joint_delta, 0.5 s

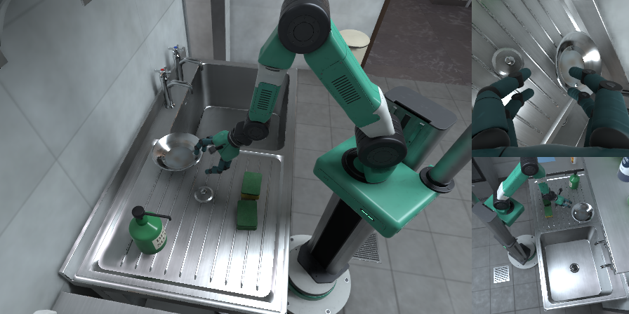R joints 46 35 138 0 -32 37, 401 -351 390, 44 -45 -77, 0 -86 51, 56, tips 18 -36 147, 18 36 147, -18 36 147, -18 -36 146. Torso joints 910. Camera 691 207 1139, -38 -52 -76, -81 58 1

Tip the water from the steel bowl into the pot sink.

R556505514497458148501t500500500i500501500m500499500r500500500
